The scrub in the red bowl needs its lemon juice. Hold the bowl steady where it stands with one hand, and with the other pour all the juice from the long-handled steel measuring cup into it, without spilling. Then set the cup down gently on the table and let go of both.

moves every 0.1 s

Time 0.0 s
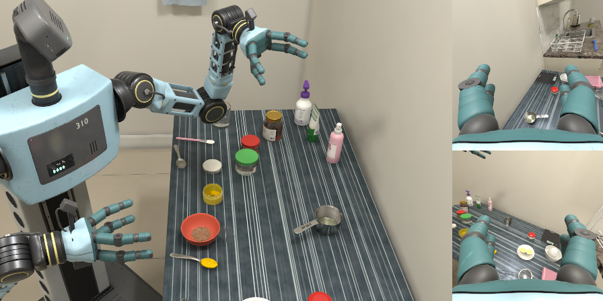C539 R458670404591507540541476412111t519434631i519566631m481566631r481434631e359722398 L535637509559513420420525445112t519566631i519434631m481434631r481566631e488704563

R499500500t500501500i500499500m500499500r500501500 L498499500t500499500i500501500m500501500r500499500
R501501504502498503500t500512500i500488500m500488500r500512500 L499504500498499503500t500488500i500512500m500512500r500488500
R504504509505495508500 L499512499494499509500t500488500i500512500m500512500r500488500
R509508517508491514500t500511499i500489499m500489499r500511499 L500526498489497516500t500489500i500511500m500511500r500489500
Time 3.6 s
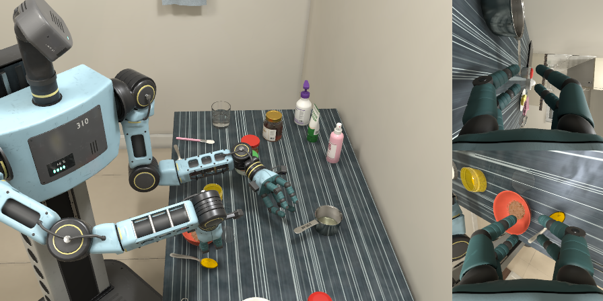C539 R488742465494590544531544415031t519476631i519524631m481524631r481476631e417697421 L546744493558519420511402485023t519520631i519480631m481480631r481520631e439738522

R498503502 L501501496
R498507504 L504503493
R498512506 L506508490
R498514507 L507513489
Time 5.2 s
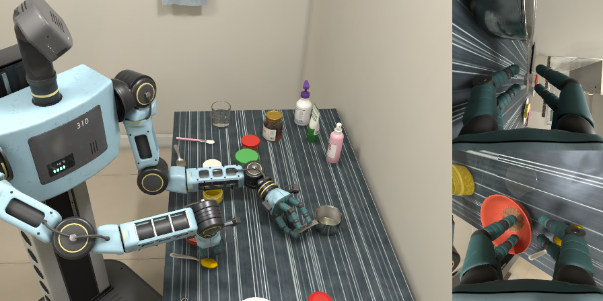C539 R487756471494589544530544415031t519476631i519524631m481524631r481476631e417702426 L555752481558519421511402485023t519520631i519480631m481480631r481520631e446737518

Rt500504500i500495500m500495500r500505500 Lt500495500i500505500m500505500r500495500
hold
Rt500504500i500495500m500495500r500505500 Lt500495500i500506500m500506500r500494500
Rt500504500i500495500m500495500r500505500 Lt500495500i500506500m500506500r500494500
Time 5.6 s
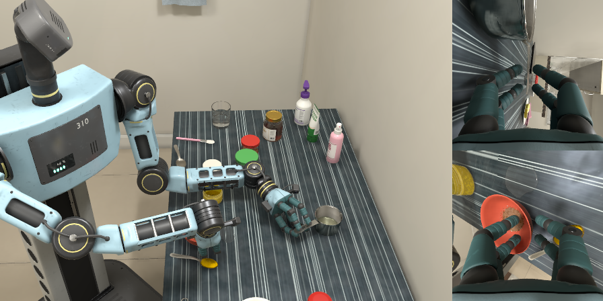C539 R487756471494590544530544415022t519480631i519519631m481519631r481481631e417702426 L555752481558519421511402485013t519515631i519485631m481485631r481515631e446737518

Rt500504500i500495500m500495500r500505500 Lt500495500i500506500m500506500r500495500
Rt500504500i500495500m500495500r500505500 Lt500495500i500506500m500506500r500494500
Rt500504500i500495500m500495500r500505500 Lt500495500i500506500m500506500r500494500
Rt500504500i500495500m500495500r500505500 Lt500495500i500506500m500506500r500494500
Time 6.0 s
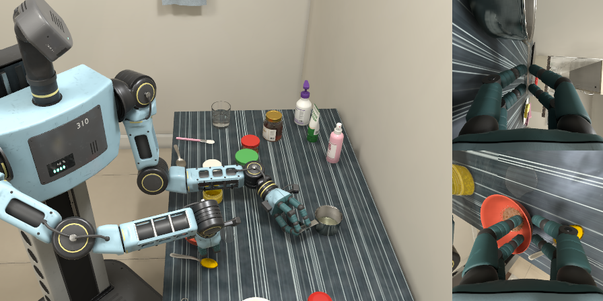C539 R487756471494590544530544415012t519485631i519513631m481513631r481487631e417702426 L555752481558519421511402485001t519509631i519492632m481492632r481509632e446737518

Rt500504500i500495500m500495500r500505500 Lt500497500r500499500
Rt500504500i500495500m500495500r500505500 Lt500490495i500516492m500516492r500484492
Rt500504500i500495500m500494500r500505500 Lt500480488i500530479m500530479r500469479
Rt500504500i500495500m500497500r500506500 Lt500473482i500538468m500538468r500461468
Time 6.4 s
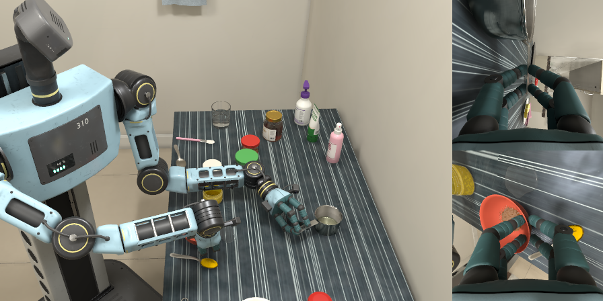C539 R487756471494590544530544415002t519490631i519508631m481509632r481491632e417702426 L555752481558519421511402485000t519507630i519494631m481494631r481507631e446737518

Rt500505500m500500499r500500499 L499498500t500475483e501499496
Rt500509495i500485492m500483491r500516491 L498494500r500463470
Rt500518489i500470480m500468479r500530480 L497489500499500499500
Rt500525482i500461467m500460468r500539469 L490480501496502497500
